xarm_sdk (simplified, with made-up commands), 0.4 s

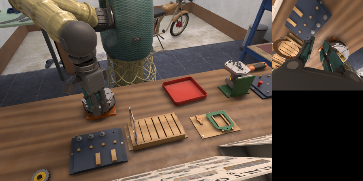R 840 -330 125, 0 1 -100, -93 -38 0, 28. Base. Camera 1266 -307 529, -73 19 -65, 29 96 -4
arm.set_servo_cartesian([840.4, -329.9, 125.5, -179.9, 0.4, -67.9])
arm.set_gripper_position(212)
base.move(0.0, 0.0, 0.0)

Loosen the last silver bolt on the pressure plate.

arm.set_servo_cartesian([809.6, -324.5, 130.1, -180.4, 0.0, -115.0])
base.move(0.1, 0.1, 0.0)
